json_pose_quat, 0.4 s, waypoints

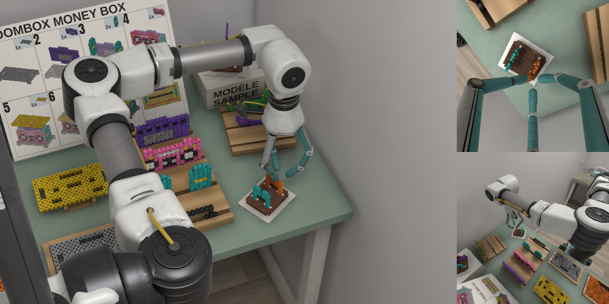R 387 -543 856, -5 -1 -100, 50 -87 -2, 20, tips 0 -16 199, 14 8 199, -14 8 199. Base. Camera -527 -46 2101, 61 -25 -75, -37 -93 1
{"arm": {"position": [0.387, -0.543, 0.856], "rotation": [0.003, -0.966, -0.258, 0.027], "gripper": 0.020, "thumb": [0.000, -0.016, 0.199], "index": [0.014, 0.008, 0.199], "middle": [-0.014, 0.008, 0.199]}, "base": [0.000, 0.000, 0.000]}

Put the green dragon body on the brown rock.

{"arm": {"position": [0.462, -0.567, 0.914], "rotation": [-0.009, -0.923, -0.383, 0.035], "thumb": [0.000, -0.017, 0.199], "index": [0.014, 0.009, 0.199], "middle": [-0.014, 0.009, 0.199]}}
